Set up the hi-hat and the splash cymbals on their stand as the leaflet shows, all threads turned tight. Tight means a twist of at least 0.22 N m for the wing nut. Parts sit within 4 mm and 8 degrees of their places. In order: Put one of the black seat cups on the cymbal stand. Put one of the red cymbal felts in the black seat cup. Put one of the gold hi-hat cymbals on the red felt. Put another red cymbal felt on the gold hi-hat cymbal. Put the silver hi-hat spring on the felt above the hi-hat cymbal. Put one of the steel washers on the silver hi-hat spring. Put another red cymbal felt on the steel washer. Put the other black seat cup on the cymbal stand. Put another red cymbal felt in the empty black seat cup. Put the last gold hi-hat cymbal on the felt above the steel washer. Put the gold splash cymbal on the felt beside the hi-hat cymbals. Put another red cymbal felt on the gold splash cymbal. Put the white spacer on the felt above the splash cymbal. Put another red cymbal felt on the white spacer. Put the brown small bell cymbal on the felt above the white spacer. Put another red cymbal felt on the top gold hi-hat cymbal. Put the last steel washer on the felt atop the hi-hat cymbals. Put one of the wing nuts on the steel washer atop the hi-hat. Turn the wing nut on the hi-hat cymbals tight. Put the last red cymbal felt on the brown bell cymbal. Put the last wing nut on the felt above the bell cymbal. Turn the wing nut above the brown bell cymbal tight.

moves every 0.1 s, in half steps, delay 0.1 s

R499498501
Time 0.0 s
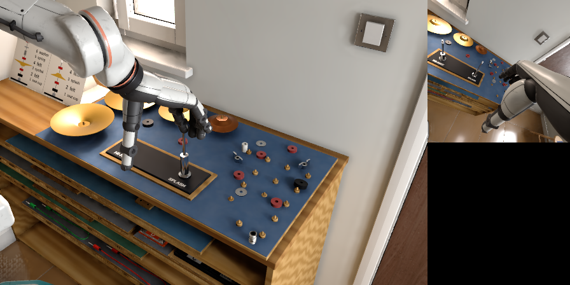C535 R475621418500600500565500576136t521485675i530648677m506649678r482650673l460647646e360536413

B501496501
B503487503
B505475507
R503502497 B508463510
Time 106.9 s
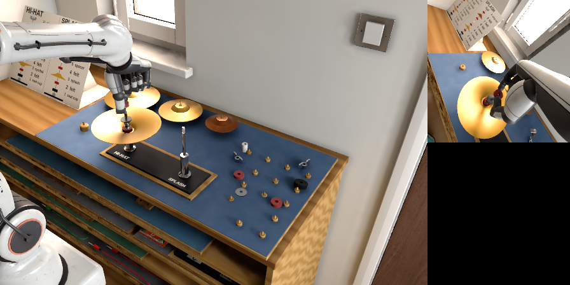C535 R440647498500600503500497600011t524543654i525587656m509563591r485560581l469558574e392565376

hold
hold
hold
R501500499
R503500497
hold
R501500499
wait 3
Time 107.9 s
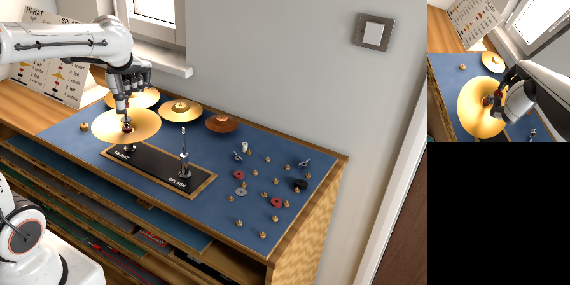C535 R441647498500600503500497600011t524543654i525587656m509563591r485560581l469558574e392565377

R503502497
R503504497
R501506496
R500506497
R500508500
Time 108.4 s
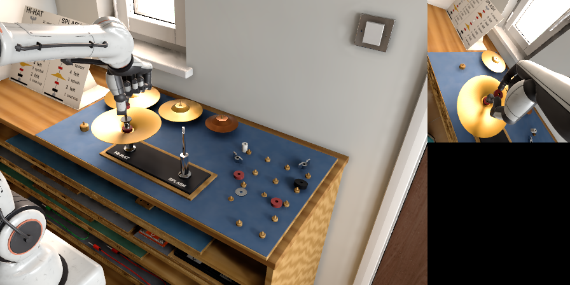C535 R441648498500600503500497600011t524543654i525587656m509563591r485560581l469558574e392565377

R500508500
R501508499
R501506499
hold
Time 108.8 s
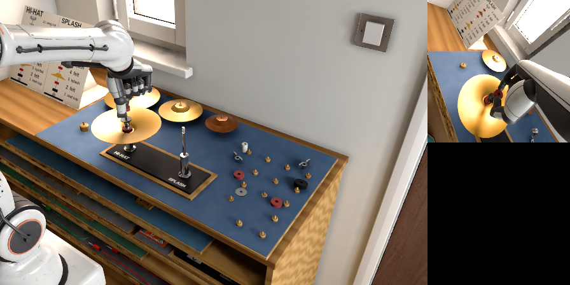C535 R441650498500600503500497600011t524543654i525587656m509563591r485560581l469558574e393565377

R499502499
hold
hold
R501514499
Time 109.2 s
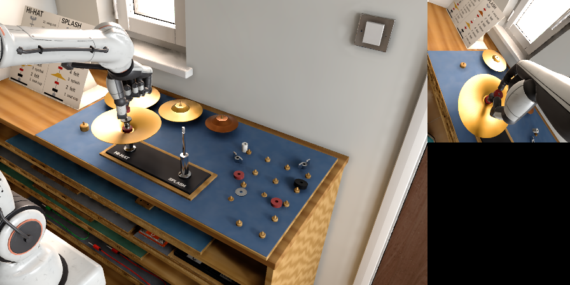C535 R441651498500600503500497600011t524543654i525587656m509563591r485560581l469558574e393565377

R501530499
R501532499
R501522499
R501512499
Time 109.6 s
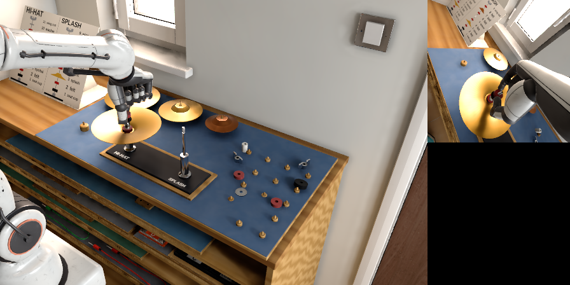C535 R441656498500600503500497600011t524543654i525587656m509563591r485560581l469558574e393565378

hold
hold
Ri500498499
R499496499t500501500i500499500
